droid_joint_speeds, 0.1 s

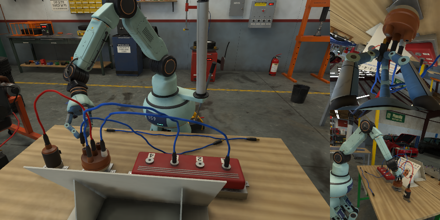R joints 15 26 110 -101 -48 -35, 546 32 169, 46 61 -64, -75 65 9, 7, tips 0 -23 146, 6 1 147, -4 3 147. Torso joints 271. Base. Camera 900 594 555, -76 -48 -44, -53 85 -1

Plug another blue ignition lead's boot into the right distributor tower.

[0.04, 0.13, -0.11, -0.07, -0.16, 0.15, 0.90, 0.000, 0.000, 0.000, 0.000, 0.000, 0.000, 0.000, 0.000, 0.000, 0.000, 0.000, 0.000, 0.00]
